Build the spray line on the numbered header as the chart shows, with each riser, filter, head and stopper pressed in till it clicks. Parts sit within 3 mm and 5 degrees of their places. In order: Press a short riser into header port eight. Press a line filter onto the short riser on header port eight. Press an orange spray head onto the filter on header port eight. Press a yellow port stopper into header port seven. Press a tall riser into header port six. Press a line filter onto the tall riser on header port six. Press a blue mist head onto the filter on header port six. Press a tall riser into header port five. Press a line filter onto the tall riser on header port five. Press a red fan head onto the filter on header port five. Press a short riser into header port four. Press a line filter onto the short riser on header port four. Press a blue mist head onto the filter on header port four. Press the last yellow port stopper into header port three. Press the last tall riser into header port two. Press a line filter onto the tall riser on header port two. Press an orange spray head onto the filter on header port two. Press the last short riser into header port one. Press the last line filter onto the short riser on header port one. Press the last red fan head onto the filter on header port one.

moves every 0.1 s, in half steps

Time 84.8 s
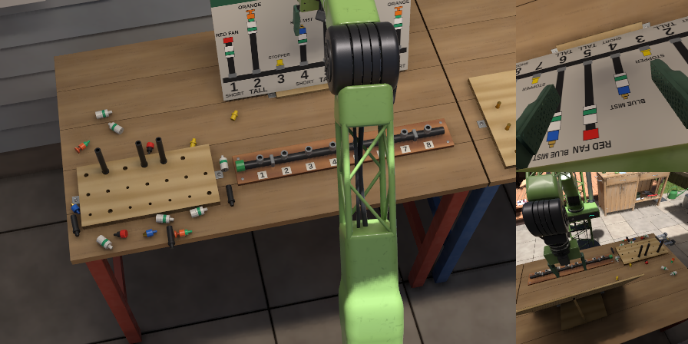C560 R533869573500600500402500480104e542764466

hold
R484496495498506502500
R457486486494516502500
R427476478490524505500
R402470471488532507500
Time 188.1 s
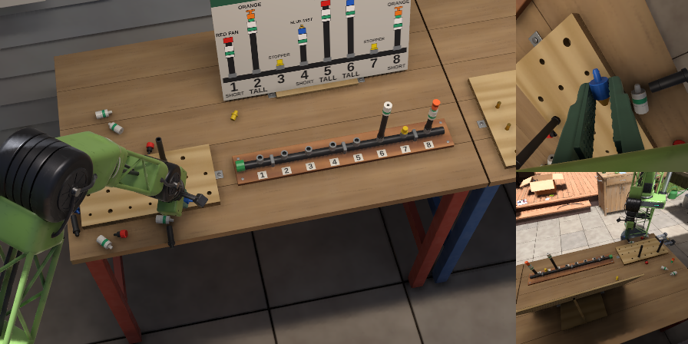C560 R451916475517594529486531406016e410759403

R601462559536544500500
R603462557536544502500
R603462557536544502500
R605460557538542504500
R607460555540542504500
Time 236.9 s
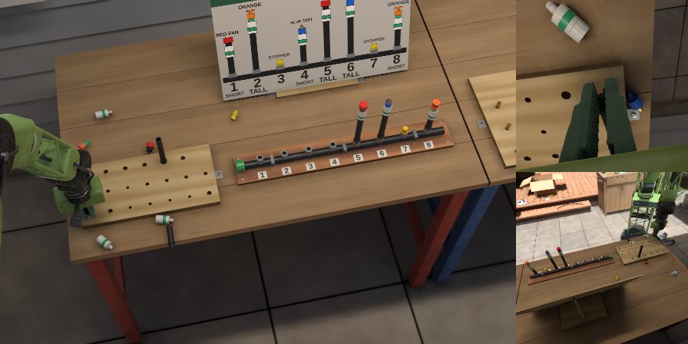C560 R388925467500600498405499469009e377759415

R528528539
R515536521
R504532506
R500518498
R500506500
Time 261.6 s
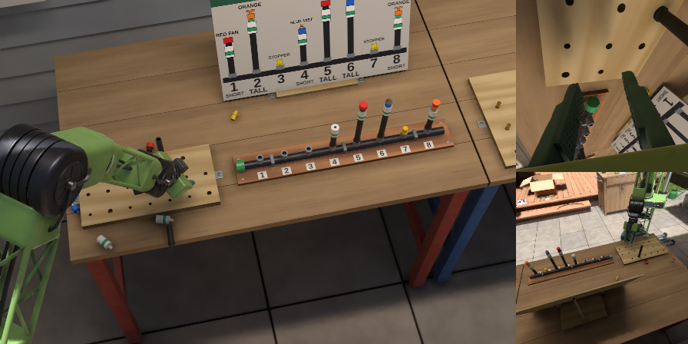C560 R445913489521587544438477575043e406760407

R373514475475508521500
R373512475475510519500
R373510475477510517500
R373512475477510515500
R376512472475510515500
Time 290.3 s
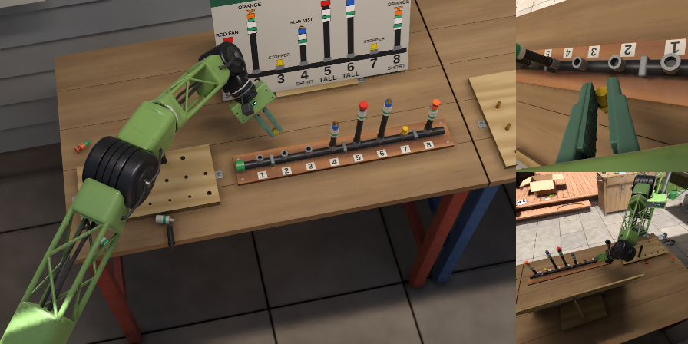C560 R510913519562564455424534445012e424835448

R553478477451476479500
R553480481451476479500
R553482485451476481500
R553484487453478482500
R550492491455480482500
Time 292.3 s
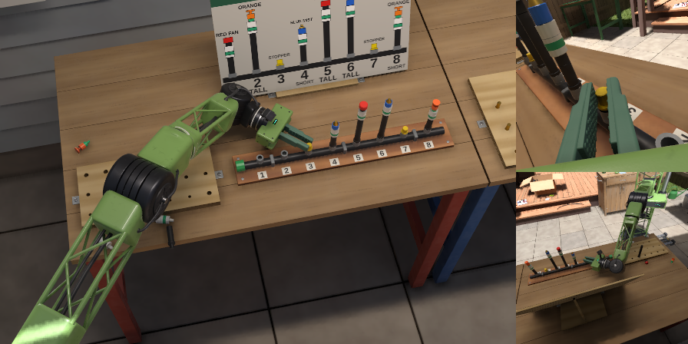C560 R532917513587512453452500412012e430857451

R500508500
R500510500
R500516500
R500520500
R500526500
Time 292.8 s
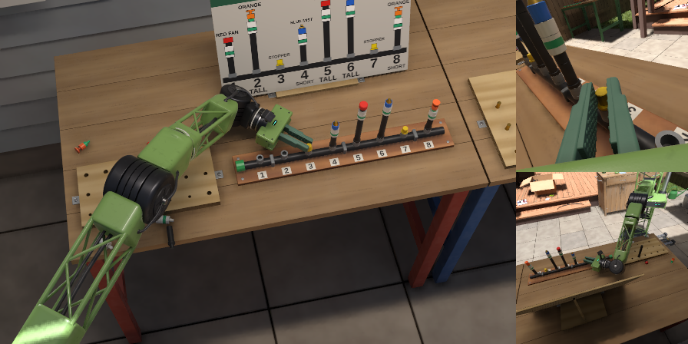C560 R532917513587510453452501412012e430859451

R500502502500500500500
R502500500500500502500
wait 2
R500500502
hold
R500500502500500502517
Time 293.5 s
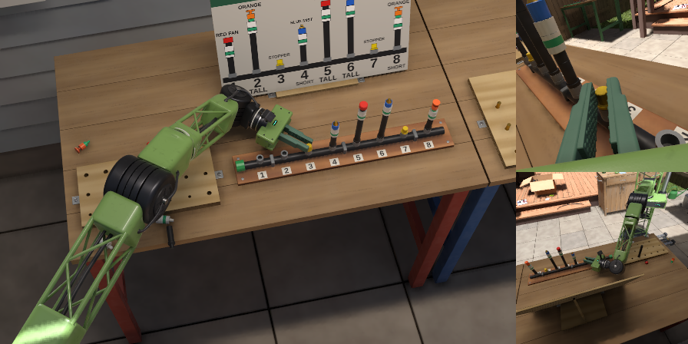C560 R532917513587511452452500412012e430859451

hold
R500500500
hold
R500500500
R486498509
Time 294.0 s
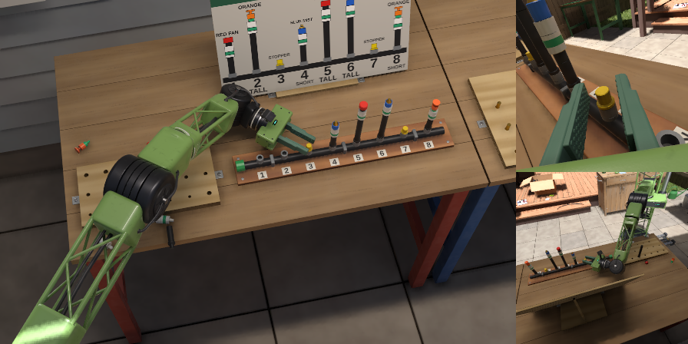C560 R532918513587511453452500412029e430858451

R467496518
R453488526504498502500
R452482531510494505500
R454482530521488511500
R457492528535484516500
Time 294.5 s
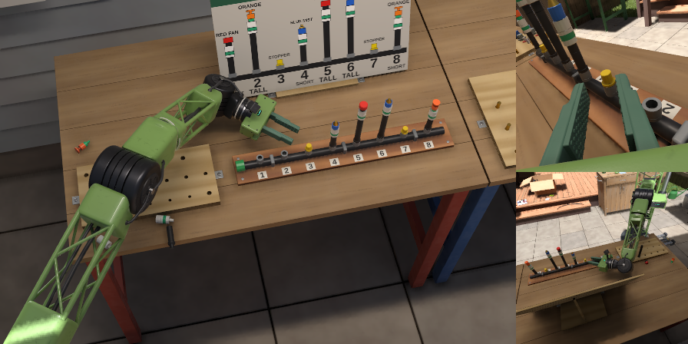C560 R520914520589519458457505410029e422849453

R461500520545482522500
R463508514549482523500
R458512510549484525500
R454514508548484530500
R450510503548486532500
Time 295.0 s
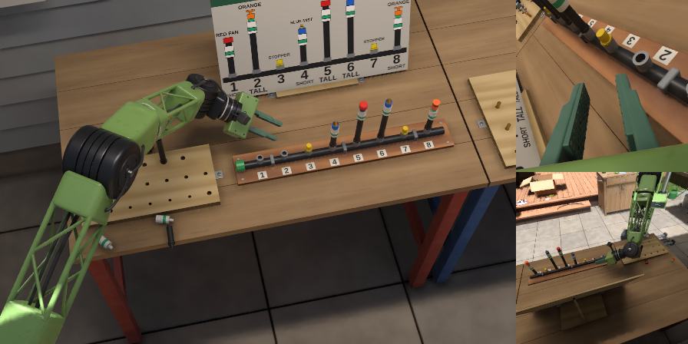C560 R509917524586550489467538413029e417818445

R446510501548488534500
R440512497546490536500
R435512489544492538500
R429512486540492540500
R423510482538494542500
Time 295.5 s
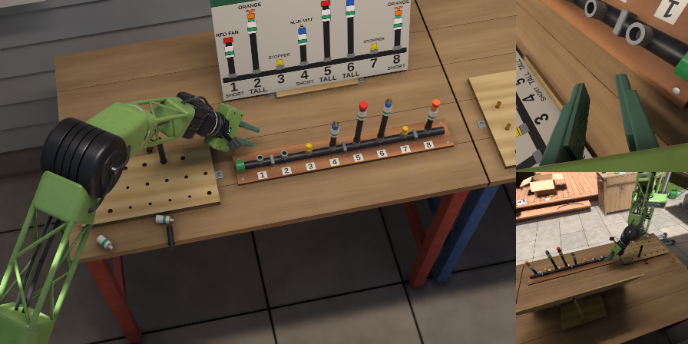C560 R491920523565573522457559432029e415794432

R419508480536496546500
R419506476533498548500
R439504479522498539500
R465504488511498521500
R482506495507500514500
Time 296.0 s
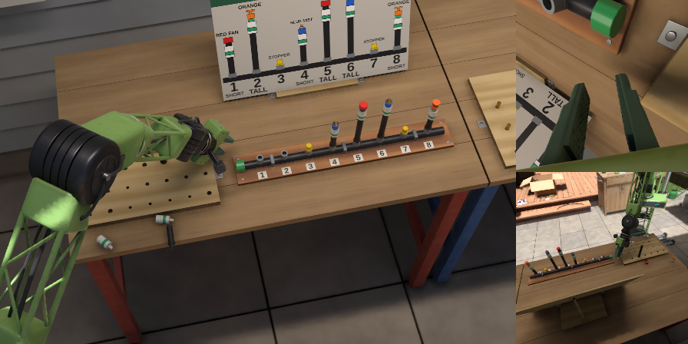C560 R474921518537582543438556446029e416781423

R484504495505500512500
R484502493505498510500
R482504493505498510500
R484504493505500510500
R486502493505500510500
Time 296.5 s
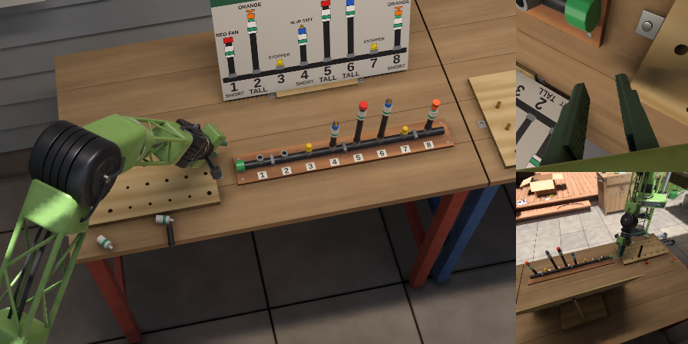C560 R469921516529584547433552448029e417779421

R486500495507500510500
R484500495505500510500
R469502490507500518500
R441504481510500536500
R418502472513500549500
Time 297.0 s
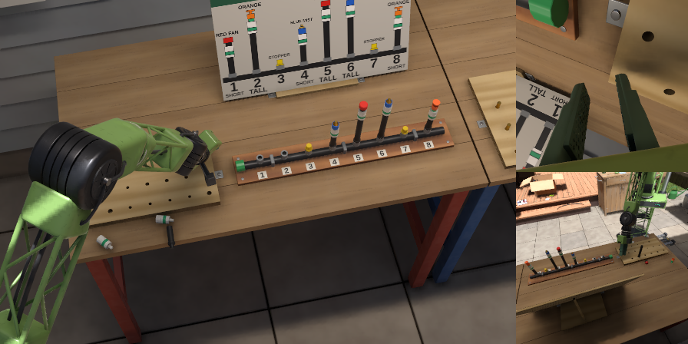C560 R462921514516583553425545452029e418777418

R400502469515500561500
R406496473513500557500
R415494484509500552500
R423492492508498544500
R440494497506498534500
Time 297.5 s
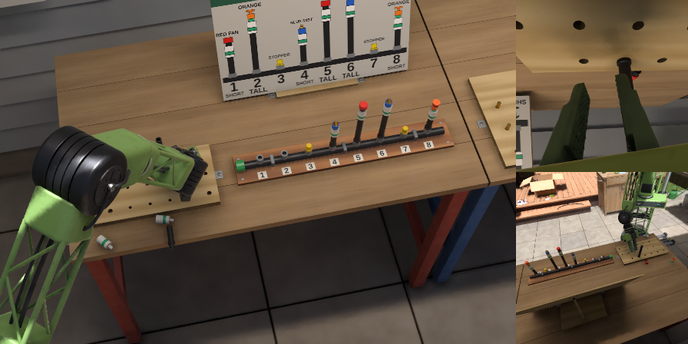C560 R437920508477575561411509456029e421775415

R458496502503498524500
R478498503503498512500
hold
hold
R495514510500500500496
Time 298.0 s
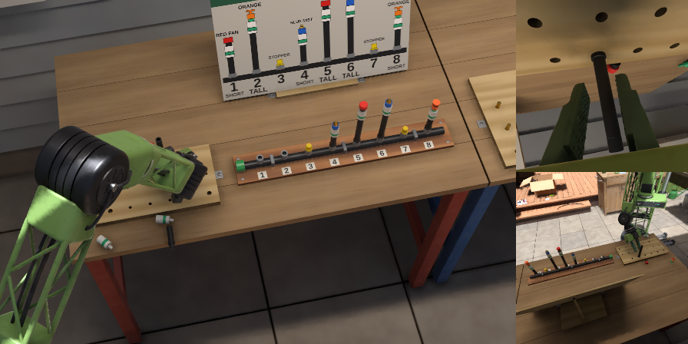C560 R432919508468571563411500455029e421776416

R487530523
R485536529
R487528527
R491520516
R495512510
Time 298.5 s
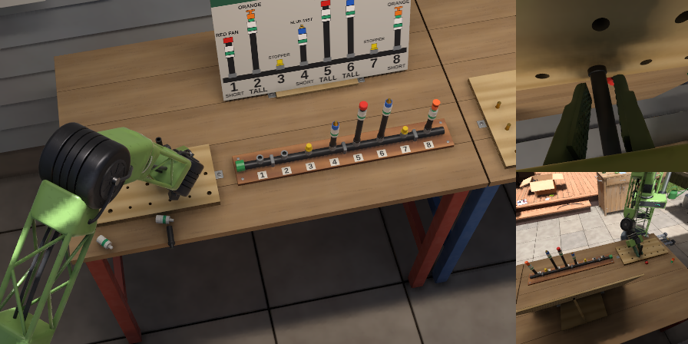C560 R428927514468571562411500455025e420783422

R498502504500500500500
hold
hold
R500500500500500500474
R500500500
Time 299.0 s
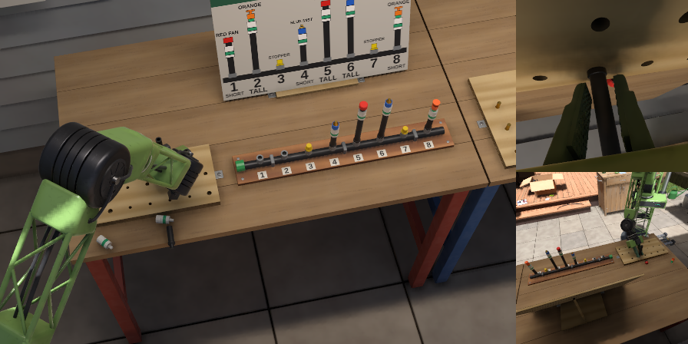C560 R428928515468572562411500455025e420784423

hold
hold
hold
hold
R500498500
R500490500
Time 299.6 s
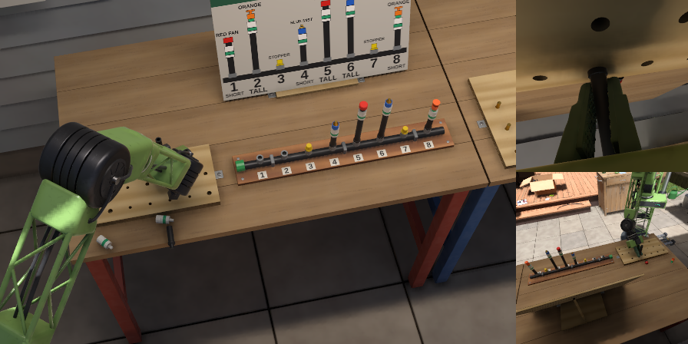C560 R428928515468572562411500455014e420783423

R500482500
R500468500
R500460500
R500472500
hold
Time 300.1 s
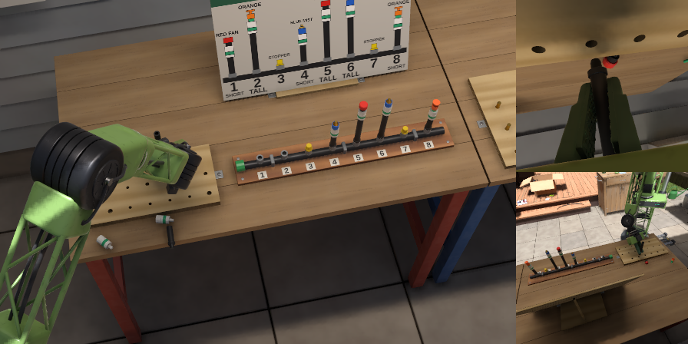C560 R428920515468572562411500455014e418778419

hold
hold
hold
hold
R528494503498512500500
R562486507494526500500
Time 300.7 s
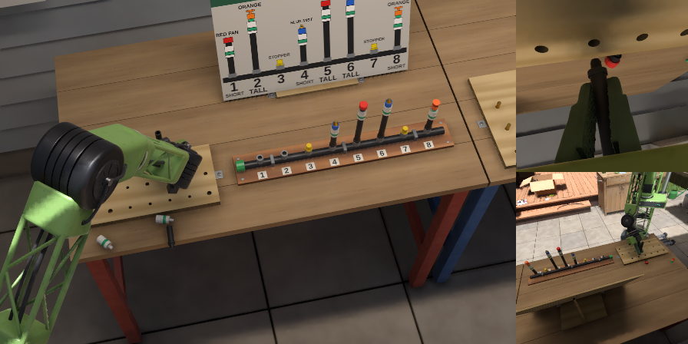C560 R430920516471572563409499458014e418778419

R591480509492540500500
R609476510492550500500
R619474510492554498500
R623476508492556498500
R621478508494558498500
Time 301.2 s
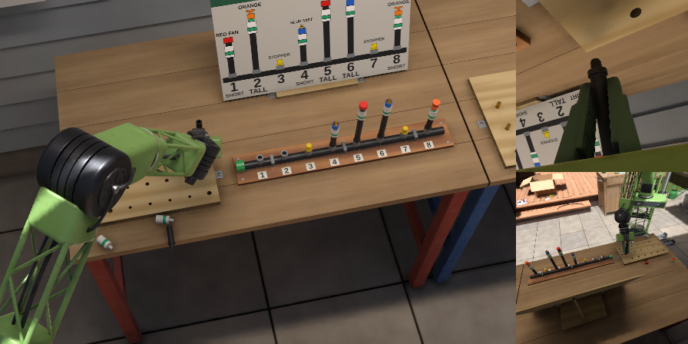C560 R457914518496576565400497497014e423776414

R620478504496558496500
R618480500498558496500
R616484498500558496500
R612486496500556494500
R606488493502554492500
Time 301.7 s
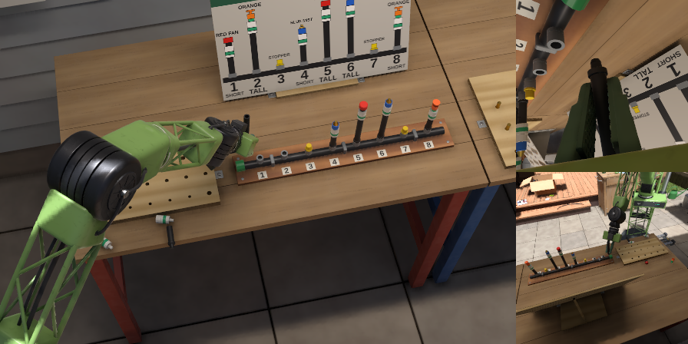C560 R492909518533577554415499553014e426778414

R602492491506554492500
R596500489507552490500
R578514490507542490500
R558524491506532492500
R532532494504520494500
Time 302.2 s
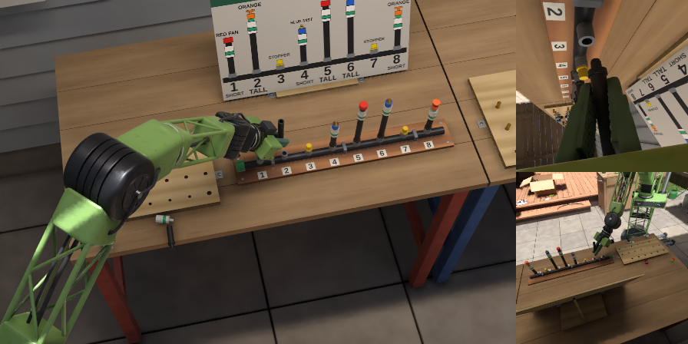C560 R514910515558571539445500583014e431787419

R510538497
R502524500
R500510500
hold
hold
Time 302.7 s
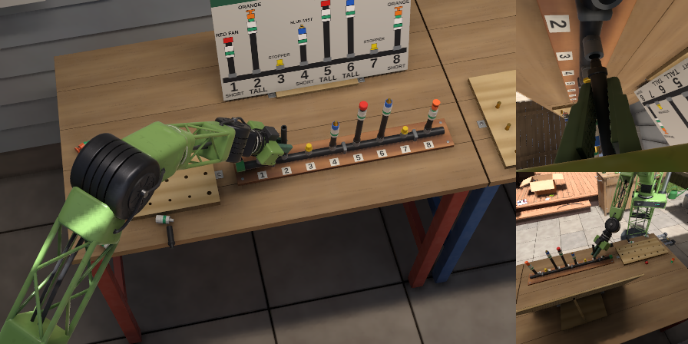C560 R515916515561570537447500585014e432791421

hold
R502502500498500502500
R502506500
R502508500
R500510500
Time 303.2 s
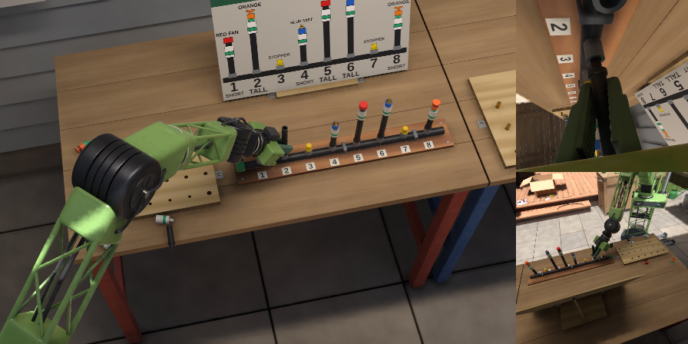C560 R516917515560571537447501585014e433792421

R500510500
R500512500
R500512500
R500512500
R500512500
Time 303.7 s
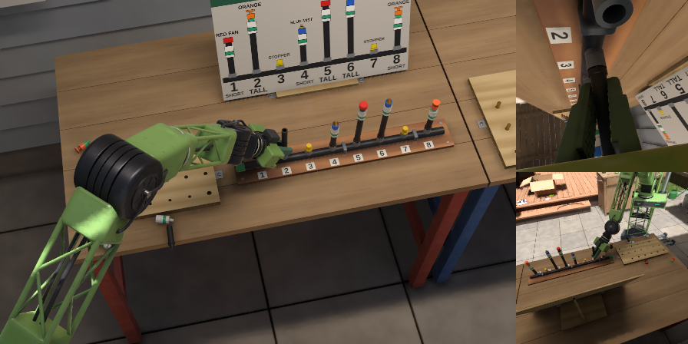C560 R516919515560571537447501585014e433793422

R500516500
R500520500
R500524500
R500500500
hold
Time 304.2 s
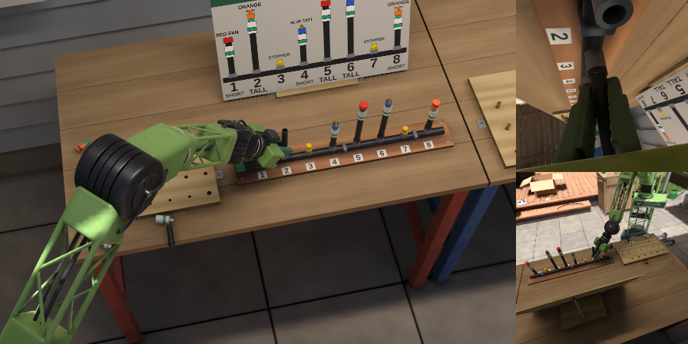C560 R516920515560571537447500585014e433793422

hold
hold
R500500500
hold
R500500500500500498517
hold
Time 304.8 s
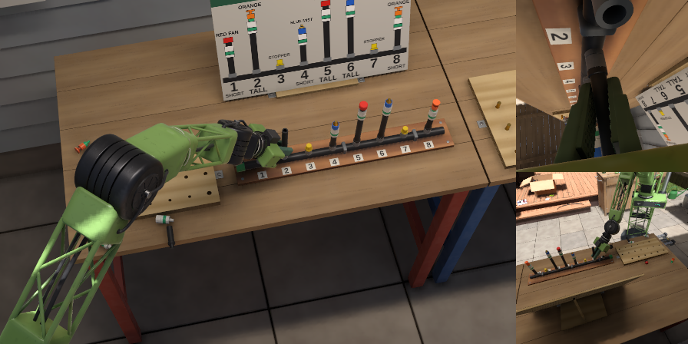C560 R516920515560571537447500585014e433793422

hold
R500500500
R494492496
R479478489
R467462480498498500532
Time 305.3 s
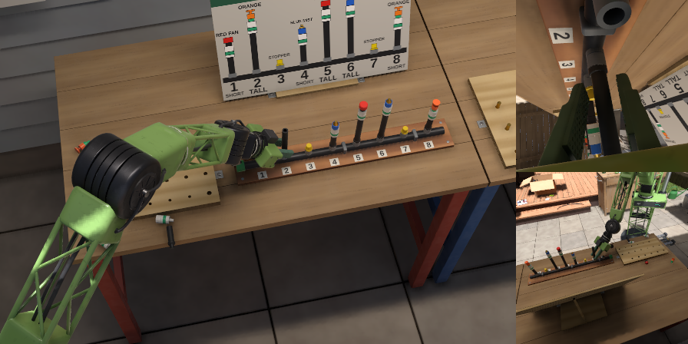C560 R514918514560571537447501585031e432791421

R457458474496496502500
R444464471492492504500
R426474464482484505500
R416486458476476507500
R422500460476474509500
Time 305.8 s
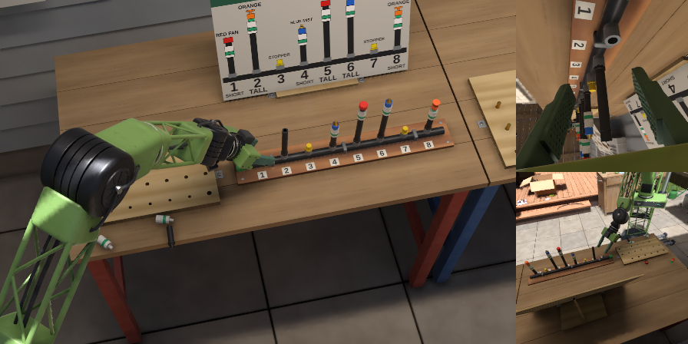C560 R496909505553577535437508577063e422776415

R430510464476474509500
R430514466476474507500
R428514464476472507500
R430516462476472509500
R432516461478472509500
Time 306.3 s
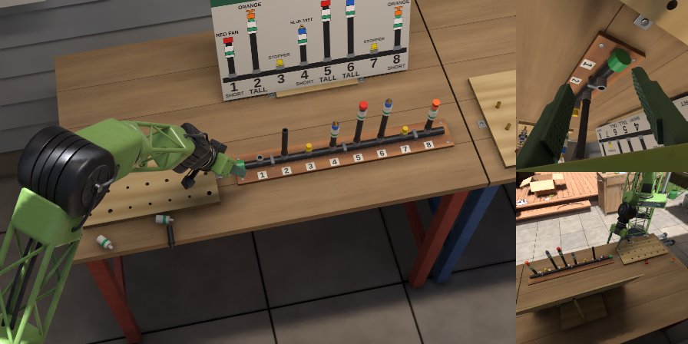C560 R479912496541586530420518558063e416768411

R430516462478472507500
R430518462478472509500
R430518462477472511500
R432514461479470511500
R432514461479470511500
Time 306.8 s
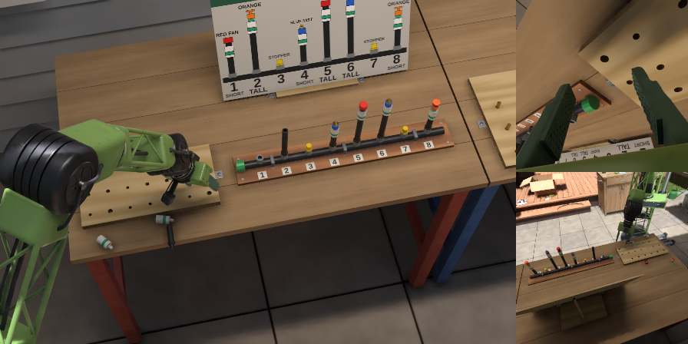C560 R458916484525595520406520527063e410764409

R432516459479468513500
R428518460479466517500
R430520458479466519500
R432524457479466521500
R446528467483472519500
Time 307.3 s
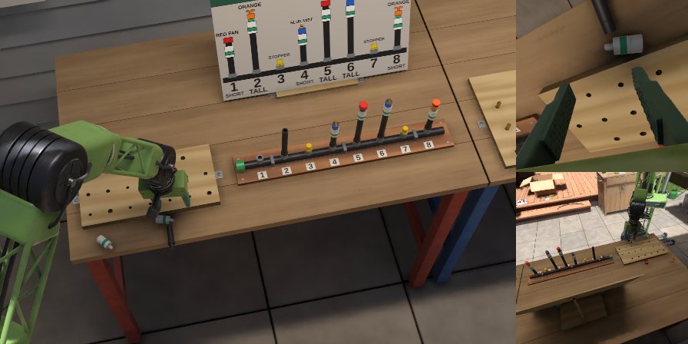C560 R441920473509599507400509497063e407762410

R463530474487478515500
R479520485492486508500
R492508494
hold
hold
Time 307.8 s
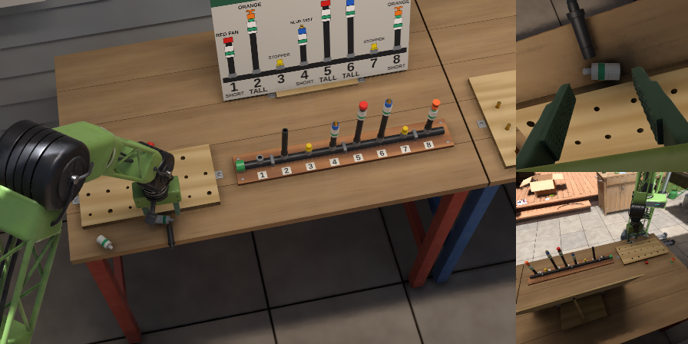C560 R434925468500600500402500483063e407764412

R502520498498502502494
R502538496
R500546498500500500500
R498540498
R500528500
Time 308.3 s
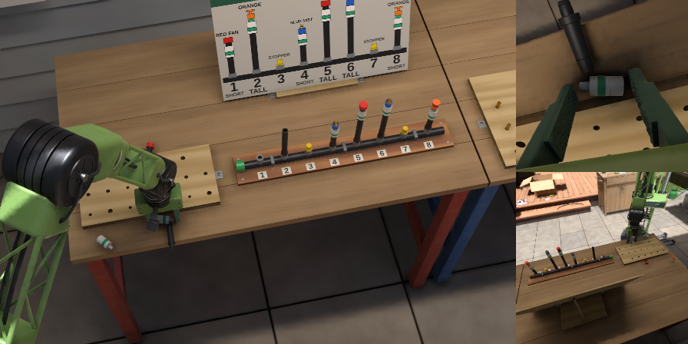C560 R434934468499600500401499483057e409770416

R502516500
R500506500
hold
hold
R500500500500500500460
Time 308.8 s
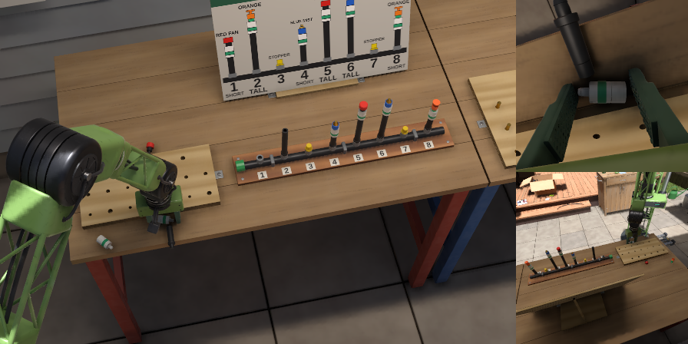C560 R434936468500600500401500483057e410772417

R500500500500500500460
R500500500500500500460
R500500500500500500460
R500500500500500500490
R500500500500500500490
R500498500500500500490
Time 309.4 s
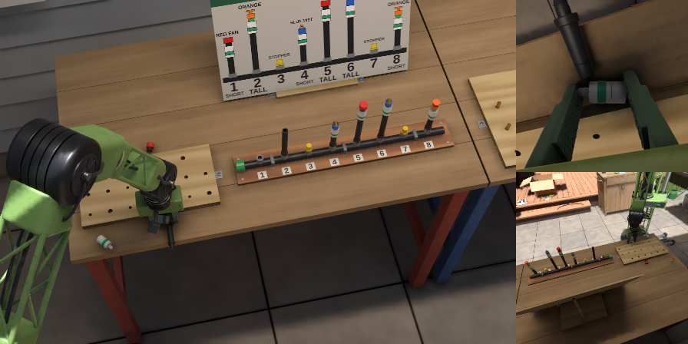C560 R434936468500600500401500483045e410772417

R500490500
R500478500
R500464500
R500456500
R500470500
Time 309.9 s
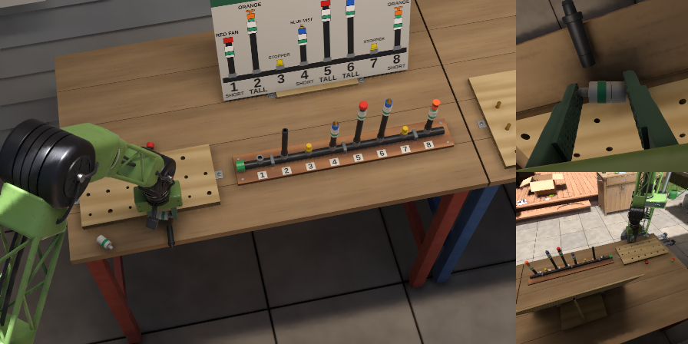C560 R434930468500600500401500483045e408767413

hold
hold
hold
hold
R500500500
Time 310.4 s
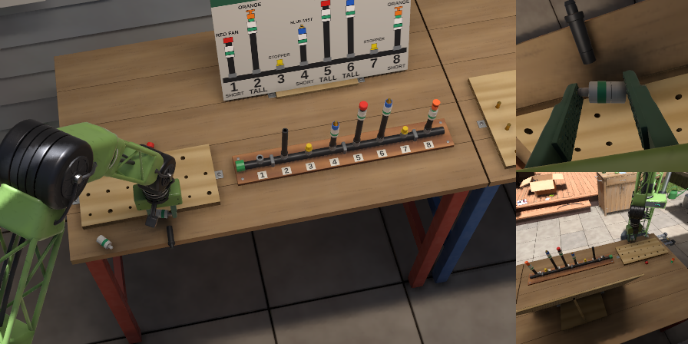C560 R434928468500600500401500483045e408766413

R502492508500504500500
R505478524500512500500
R508474544500522500500
R511482564500528500500
R509504566500528500500
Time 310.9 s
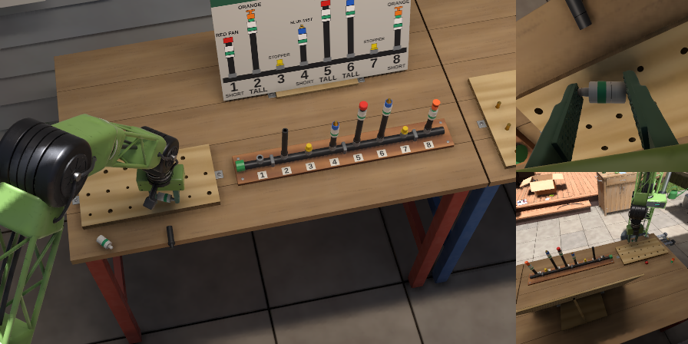C560 R436923479500600499400500501045e407767414

R507526552500522500500
R504536530502512500500
R501536512502504500500
R500524502
R500512500
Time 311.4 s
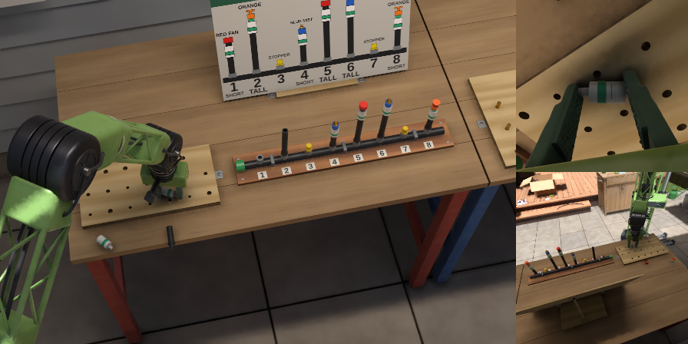C560 R437931485499600500400500509045e408775421

hold
hold
hold
R500500500500500500513
hold
hold
